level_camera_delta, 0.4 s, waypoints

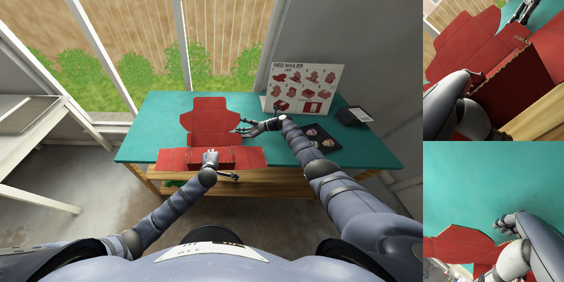R 157 571 547, -99 -6 16, -3 98 18, 92, tips 15 -7 124, 21 101 125, 4 100 125, -12 101 122, -28 99 105. L 13 644 344, 2 97 22, -9 22 -97, 84, tips 15 2 124, 21 -96 125, 4 -96 125, -12 -96 122, -28 -97 106. Base. Head 0 53. Camera 1449, 0 79 61, 100 0 0

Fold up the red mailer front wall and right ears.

R448501504504491499504t500496499i500503499m500504500r500503500l500504498 L500519498492501501497t500500500i500501500m502504502r500500500l500499500 B500500500
